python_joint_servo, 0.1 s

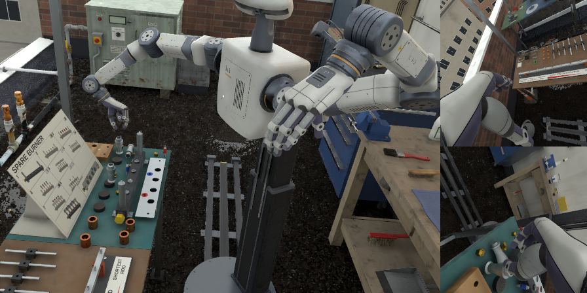R joints 75 68 -117 59 -57 94 -18, 356 -537 963, 6 40 -92, -99 15 0, 13, tips 15 27 124, 15 66 125, 6 43 74, -10 40 66, -21 39 59. L joints 40 125 -14 94 125 -79 -5, 348 534 1495, 0 0 -100, -100 0 0, 96, tips 15 12 123, 21 -106 124, 4 -106 125, -13 -107 122, -28 -104 102. Torso joints 880. Base. Camera 799 984 1832, -47 -72 -52, -87 49 10
right.servo_j([1.312, 1.195, -2.037, 1.033, -0.987, 1.634, -0.321])
right.gripper.move(0.013)
right.move_thumb(0.015, 0.027, 0.124)
right.move_index(0.015, 0.066, 0.125)
right.move_middle(0.006, 0.043, 0.074)
right.move_ring(-0.010, 0.040, 0.066)
right.move_little(-0.021, 0.039, 0.059)
left.servo_j([0.690, 2.184, -0.243, 1.636, 2.183, -1.378, -0.086])
left.gripper.move(0.096)
left.move_thumb(0.015, 0.012, 0.123)
left.move_index(0.021, -0.106, 0.124)
left.move_middle(0.004, -0.106, 0.125)
left.move_ring(-0.013, -0.107, 0.122)
left.move_little(-0.028, -0.104, 0.102)
torso.move(0.880)
base.move(0.000, 0.000, 0.000)

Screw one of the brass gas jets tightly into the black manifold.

right.servo_j([1.280, 1.173, -2.036, 1.001, -0.975, 1.618, -0.342])
right.move_index(0.014, 0.067, 0.125)
left.servo_j([0.688, 2.185, -0.241, 1.636, 2.183, -1.378, -0.086])
